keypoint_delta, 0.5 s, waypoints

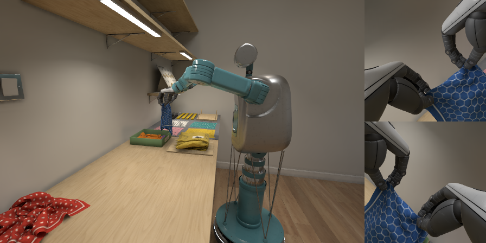R -92 148 1247, -34 93 -13, -94 -34 3, 0, tips 16 43 122, 21 57 124, 5 58 124. L -114 147 1141, -26 93 24, 88 34 -34, 0, tips 16 -43 122, 21 -58 124, 4 -57 124. Base. Camera 1220, 0 22 98, 100 -1 0

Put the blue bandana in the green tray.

R500499499500500501500500501t500505498i500495498m500499499 L499500498501499500501499500t500494498i500506498m500502499 B501455500
